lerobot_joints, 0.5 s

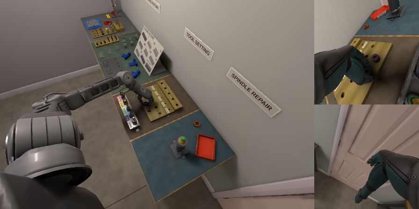R joints -1 70 49 135 86 -107 31, 345 -400 484, 0 0 -100, 100 0 0, 96, tips 15 -12 123, 21 106 124, 4 106 125, -13 107 122. L joints -30 49 24 88 89 -59 -65, 361 558 32, 0 0 -100, -82 57 0, 22, tips 15 -27 124, 24 -64 125, 6 -64 126, -10 -41 66. Torso joints 688. Base. Head 63 56. Camera 192 64 781, 25 50 -83, 89 -45 0
{"right_j1.pos": -1.0, "right_j2.pos": 70.4, "right_j3.pos": 49.0, "right_j4.pos": 135.2, "right_j5.pos": 85.5, "right_j6.pos": -107.3, "right_j7.pos": 30.9, "right_grip.pos": 100, "right_thumb_x.pos": 15.0, "right_thumb_y.pos": -12.0, "right_thumb_z.pos": 123.1, "right_index_x.pos": 21.1, "right_index_y.pos": 105.6, "right_index_z.pos": 124.2, "right_middle_x.pos": 3.9, "right_middle_y.pos": 106.3, "right_middle_z.pos": 125.3, "right_ring_x.pos": -12.5, "right_ring_y.pos": 106.7, "right_ring_z.pos": 121.6, "left_j1.pos": -29.6, "left_j2.pos": 49.5, "left_j3.pos": 24.3, "left_j4.pos": 88.1, "left_j5.pos": 88.8, "left_j6.pos": -58.6, "left_j7.pos": -64.8, "left_grip.pos": 23, "left_thumb_x.pos": 15.4, "left_thumb_y.pos": -26.7, "left_thumb_z.pos": 124.3, "left_index_x.pos": 24.2, "left_index_y.pos": -64.0, "left_index_z.pos": 125.4, "left_middle_x.pos": 6.3, "left_middle_y.pos": -63.7, "left_middle_z.pos": 125.8, "left_ring_x.pos": -10.3, "left_ring_y.pos": -40.5, "left_ring_z.pos": 66.2, "t1.pos": 687.6, "forward.pos": 0.0, "left.pos": 0.0, "turn_left.pos": 0.0, "pan.pos": 63.3, "tilt.pos": 55.9}

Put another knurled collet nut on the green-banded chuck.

{"right_j1.pos": -1.0, "right_j2.pos": 70.3, "right_j3.pos": 49.0, "right_j4.pos": 135.2, "right_j5.pos": 85.5, "right_j6.pos": -107.3, "right_j7.pos": 30.9, "right_grip.pos": 100, "right_thumb_x.pos": 14.9, "right_thumb_y.pos": -12.0, "right_thumb_z.pos": 123.1, "right_index_x.pos": 21.1, "right_index_y.pos": 105.6, "right_index_z.pos": 124.3, "right_middle_x.pos": 3.9, "right_middle_y.pos": 106.3, "right_middle_z.pos": 125.3, "right_ring_x.pos": -12.6, "right_ring_y.pos": 106.7, "right_ring_z.pos": 121.6, "left_j1.pos": -31.6, "left_j2.pos": 49.7, "left_j3.pos": 26.6, "left_j4.pos": 90.5, "left_j5.pos": 88.2, "left_j6.pos": -58.7, "left_j7.pos": -61.8, "left_grip.pos": 5, "left_thumb_x.pos": 16.1, "left_thumb_y.pos": -42.2, "left_thumb_z.pos": 120.3, "left_index_x.pos": 22.6, "left_index_y.pos": -57.3, "left_index_z.pos": 123.3, "left_middle_x.pos": 6.4, "left_middle_y.pos": -55.9, "left_middle_z.pos": 123.1, "left_ring_x.pos": -10.3, "left_ring_y.pos": -40.6, "left_ring_z.pos": 63.2, "t1.pos": 687.6, "forward.pos": 0.0, "left.pos": 0.0, "turn_left.pos": 0.0, "pan.pos": 63.2, "tilt.pos": 55.9}
